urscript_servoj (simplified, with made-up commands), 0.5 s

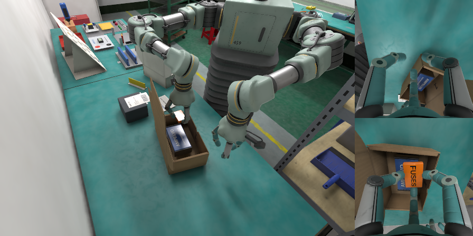R joints 91 38 -94 100 -123 105 108, 508 -188 120, 0 0 -100, -20 98 0, 40, tips 0 -30 146, 25 14 146, -22 12 146. L joints 100 0 -116 53 -93 91 23, 613 7 129, 0 0 -100, 100 4 0, 40, tips 0 28 147, 24 -14 147, -24 -14 146. Torso joints 331. Base. Camera 1010 -50 655, -66 -20 -72, -32 95 3
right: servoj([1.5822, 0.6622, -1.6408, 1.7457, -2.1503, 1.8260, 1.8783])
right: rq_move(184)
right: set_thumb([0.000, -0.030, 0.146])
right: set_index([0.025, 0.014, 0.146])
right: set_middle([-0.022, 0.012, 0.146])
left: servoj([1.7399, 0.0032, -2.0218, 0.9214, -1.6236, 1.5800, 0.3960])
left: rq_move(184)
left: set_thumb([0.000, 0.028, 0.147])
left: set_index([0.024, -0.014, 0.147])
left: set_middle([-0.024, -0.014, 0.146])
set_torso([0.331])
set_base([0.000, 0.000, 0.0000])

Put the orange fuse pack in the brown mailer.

right: servoj([1.4872, 0.4902, -1.6502, 1.3716, -2.1532, 1.7312, 1.8195])
right: rq_move(210)
right: set_thumb([0.000, -0.017, 0.142])
right: set_index([0.010, 0.000, 0.139])
right: set_middle([-0.014, 0.006, 0.143])
left: servoj([1.7412, 0.0038, -2.0213, 0.9248, -1.6237, 1.5796, 0.3989])
left: set_middle([-0.024, -0.014, 0.147])
set_base([0.000, 0.000, 0.0002])
